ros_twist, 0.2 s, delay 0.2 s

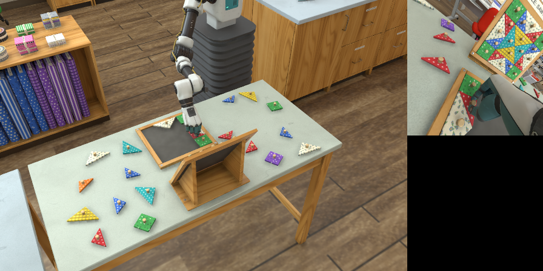R 545 -535 34, -1 0 -100, 99 -15 -1, 2, tips 14 33 124, 16 56 126, 6 44 67, -10 41 59, -22 41 54. Base. Camera 1652 -1157 1182, -63 38 -68, 53 85 -2

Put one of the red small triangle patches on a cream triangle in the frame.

twist: {linear: {x: 0.001, y: 0.001, z: 0.015}, angular: {x: 0.00, y: 0.00, z: 0.00}}
gripper: {position: 0.011}
thumb: {thumb_x: 0.001, thumb_y: -0.035, thumb_z: -0.001}
index: {index_x: -0.005, index_y: 0.039, index_z: -0.002}
middle: {middle_x: 0.000, middle_y: 0.000, middle_z: 0.000}
ring: {ring_x: 0.000, ring_y: 0.000, ring_z: 0.000}
little: {little_x: 0.000, little_y: 0.000, little_z: 0.000}
cmd_vel: {linear: {x: 0.000, y: 0.000}, angular: {z: 0.00}}
